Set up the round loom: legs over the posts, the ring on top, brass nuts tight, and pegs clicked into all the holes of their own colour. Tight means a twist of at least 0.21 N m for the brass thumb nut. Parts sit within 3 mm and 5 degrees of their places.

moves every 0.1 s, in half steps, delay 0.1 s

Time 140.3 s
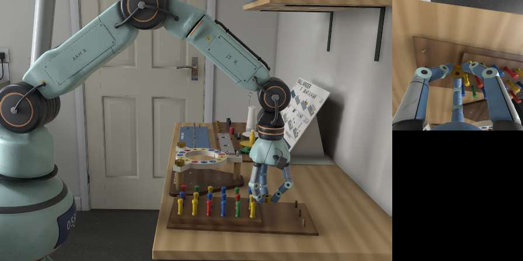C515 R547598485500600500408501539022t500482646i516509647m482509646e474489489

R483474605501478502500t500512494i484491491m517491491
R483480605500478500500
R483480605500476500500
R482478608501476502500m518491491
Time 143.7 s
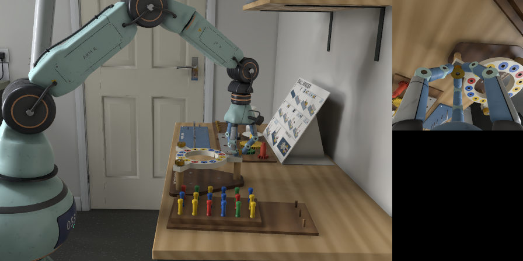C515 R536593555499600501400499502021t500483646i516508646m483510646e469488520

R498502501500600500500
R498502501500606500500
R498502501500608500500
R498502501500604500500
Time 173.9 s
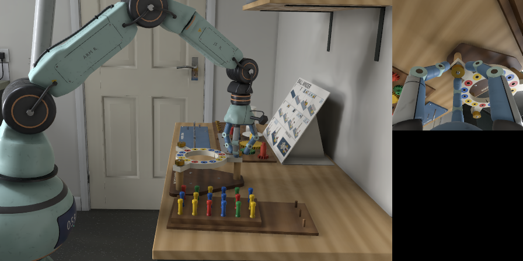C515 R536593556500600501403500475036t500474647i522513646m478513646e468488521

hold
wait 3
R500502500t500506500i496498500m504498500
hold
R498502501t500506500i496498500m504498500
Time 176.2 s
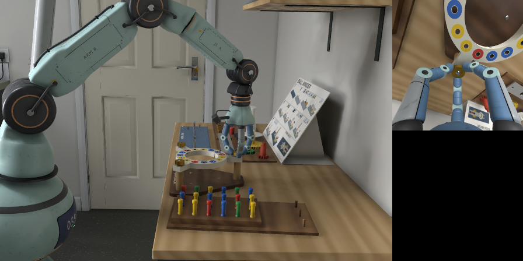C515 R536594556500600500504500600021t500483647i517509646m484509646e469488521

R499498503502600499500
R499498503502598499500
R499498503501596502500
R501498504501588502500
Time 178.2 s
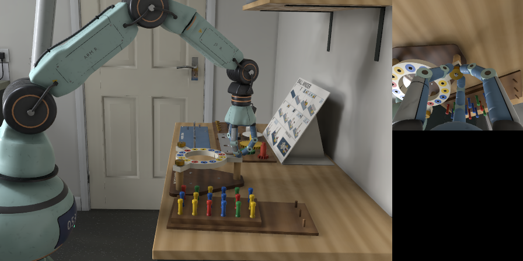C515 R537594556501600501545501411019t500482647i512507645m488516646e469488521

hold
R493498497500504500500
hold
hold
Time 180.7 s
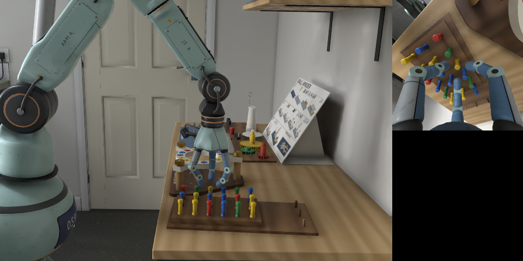C515 R513599508500600500591500542037t500473647i522513646m477513647e456472499

R500500500
hold
hold
hold
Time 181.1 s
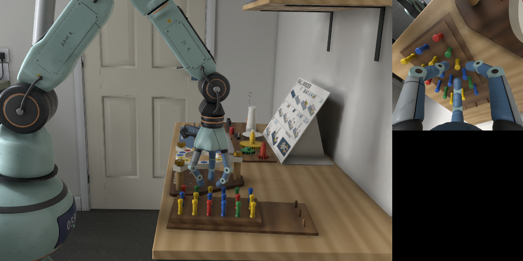C515 R513599508500600500591500542037t500473647i522513646m477513647e456472499

Rt500506500i497498501m504498500
R500502500
Ri496498500m504498500
R500502500t500506500i495497500m504497500
R500508500499500498500t500505500i495497500m504497500
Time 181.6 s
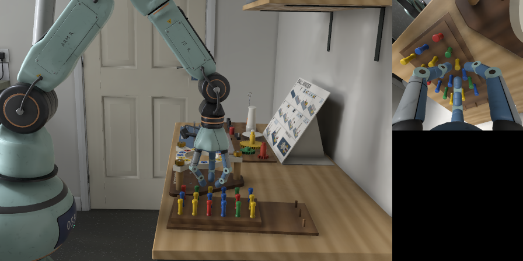C515 R513599508500600500591500542028t500479647i520511647m481511647e456472499

R500516500t500505500i495497500m504497500
R500520500t500506500i495497500m505498500
R502518499t500505500i495497500m505498500
R500512500t500505500i495497500m505498500
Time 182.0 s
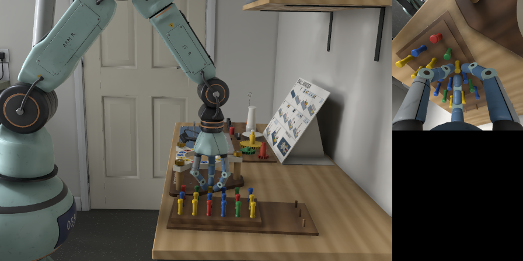C515 R513602508500600500591500542017t500485647i515509647m485508647e457473500

Rt500506500i495497500m505497500
Rt500501499i498499499m501499499
R502496499t500505497i493496496m507496496
R502476499t500509494i486492491m513492491
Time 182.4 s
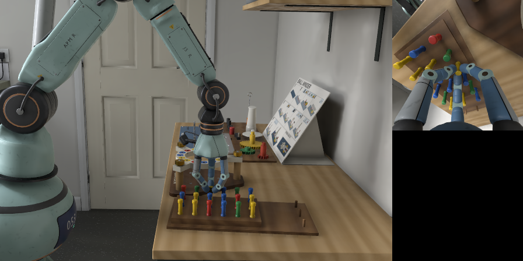C515 R513604508500600500591500542010t500489647i512507648m488507647e458474500

R501450504t500513493i483490489m517490489
R495428525
R490418550m516492490
R485434575
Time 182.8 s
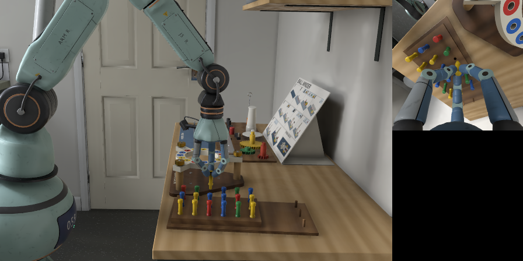C515 R513591511501600500591499542007t500490646i511506646m489506646e452469500

R483456593i483492490
R482468603
R481470606
R480468607501502502500
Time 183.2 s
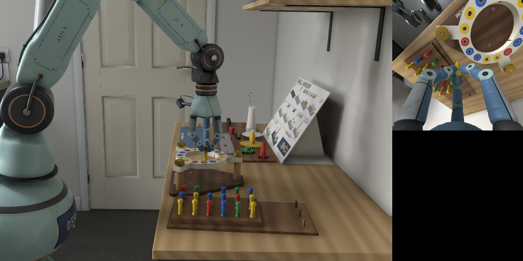C515 R509581532501600499591500542007t500490646i510506646m489506646e445466505

R480468604
R481470606
R482474603
R481496599
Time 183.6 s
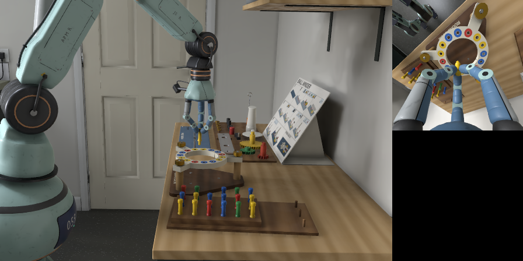C515 R505574555500600499591500541007t500490646i510506646m489506646e444466512

R484520588
R490538554
R497544521
R499530503
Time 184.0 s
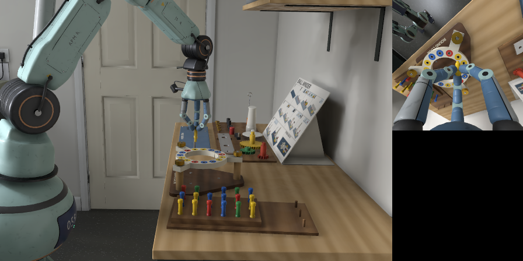C515 R502578571500600499591500541007t500490646i510506646m489506646e447470521

hold
hold
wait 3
Rt500511494i483492489m517493490
hold
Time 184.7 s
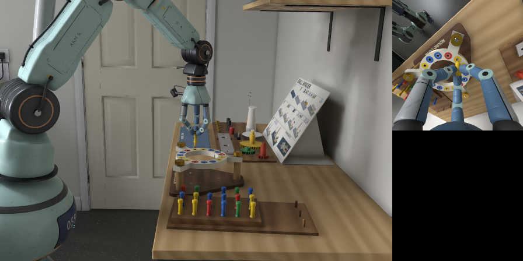C515 R502582571500600500591500541007t500490646i510506646m489506646e448472522

hold
R499508498503500498500
R496514498505500497500
R496516498503500498500
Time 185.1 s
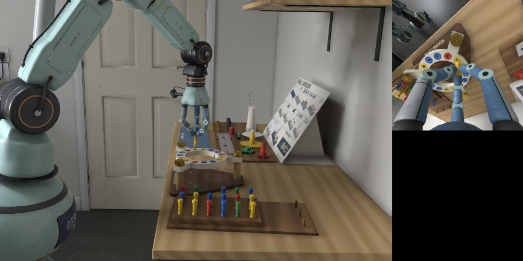C515 R502583571501600501591499541007t500490646i511506646m489507646e448471522

R499516498502500499500
R500520500
R499522498
R499524498
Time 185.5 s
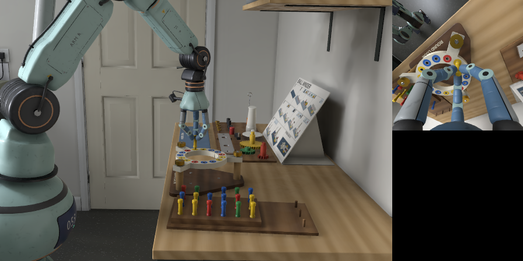C515 R502586571502600503591497541007t500491646i511506646m489507646e449472522

R500526500
hold
Ri484490491m515490491
R500504500
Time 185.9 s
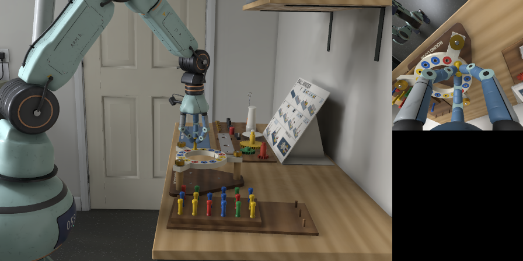C515 R502588571502600503591497541007t500491645i511506646m490507645e450473523

R500496500
R500496500
R500496500
hold
hold
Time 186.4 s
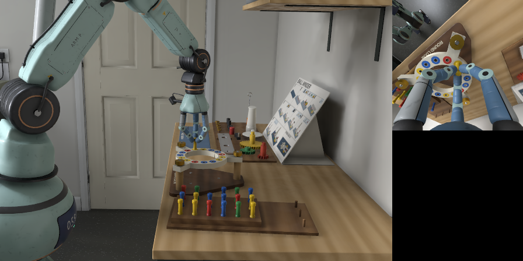C515 R502588571502600503591497541007t500490646i511505646m489506646e449472522

Rt500509495i487494492m512494493
R499492498t500503499i495498498m504498498
R499472496t500499500i501501500m499501500
R500454486500494500500t500497500i503501500m497501500
R502468448500478500500t500494500i504502500m495503500
R504496411499462498500t500491500i507504500m494503500
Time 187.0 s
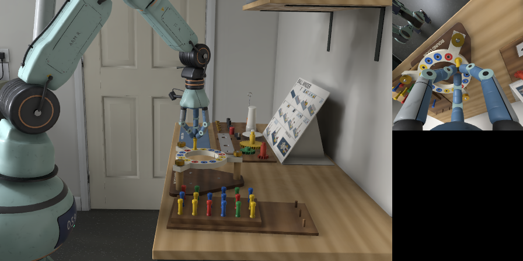C515 R502582569502600503590497543008t500490646i511506646m489507646e447470520

R504512394497454499500t500492500m495503500
R504518390497452499500t500495501m497502501
R504520390498452501500
R504520390497452502500
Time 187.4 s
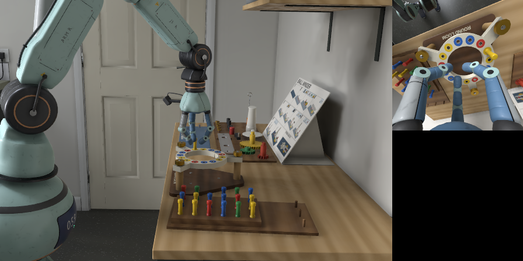C515 R502584548502600503572497570024t500480646i518509646m483510646e444466510

R504522390496452501500
R504522390497452499500
R505520391497452499500
R505520391497452499500
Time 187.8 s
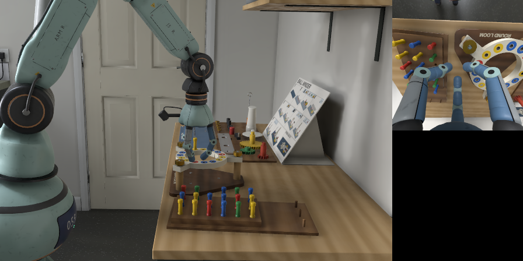C515 R503588523500600502542498591025t500480647i518510646m482510647e444465503

R504524394497452499500
R503528400496456501500
R503536436496470501500
R501542476
